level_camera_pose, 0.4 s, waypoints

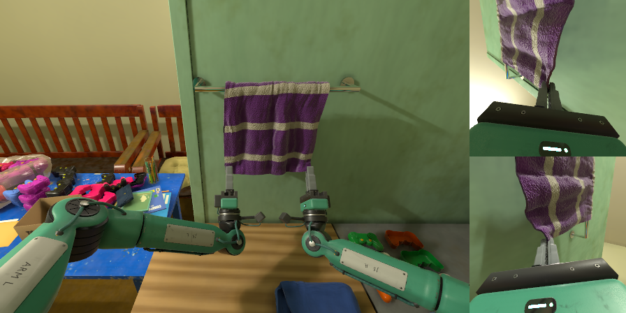R 232 369 578, 1 -67 74, -1 -74 -67, 3. L -17 375 589, -1 -68 73, -1 73 68, 4. Base. Head 0 29. Camera 1468, 0 48 88, 100 0 0
R558592394501433574499426433003 L496594397499432573499573568004 B500500500 E500500

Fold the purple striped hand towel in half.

R558587386501443582498418443000 L495588388499443582499582557000
